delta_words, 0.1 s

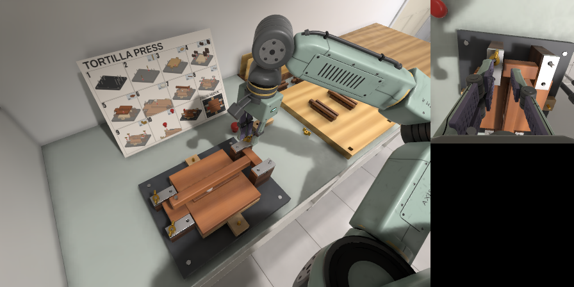R 104 411 363, 0 100 0, 64 0 -77, 23. Base. Camera 1444, 2 78 63, 100 -3 0

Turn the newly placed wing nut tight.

R left 4 down 1 near 17 ccw 9 close 23 B500500500
